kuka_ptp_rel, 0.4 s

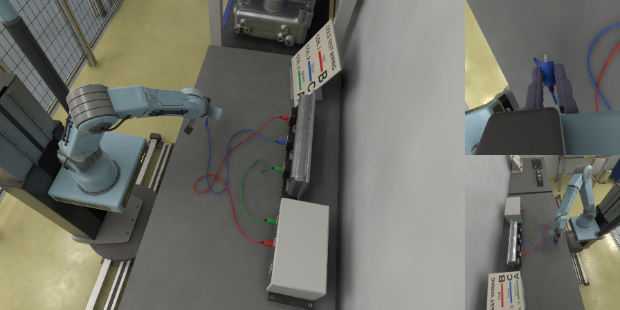R joints 21 29 58 120 -4 23 -56, 454 271 130, 12 54 -83, 98 -22 0, 15. Torso joints 463. Base. Camera 684 -445 1061, -10 50 -86, 98 19 0

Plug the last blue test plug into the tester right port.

PTP_REL {A1 12.84, A2 -2.15, A3 -0.95, A4 2.14, A5 3.71, A6 -2.78, A7 1.35}
GRIP(0.4)
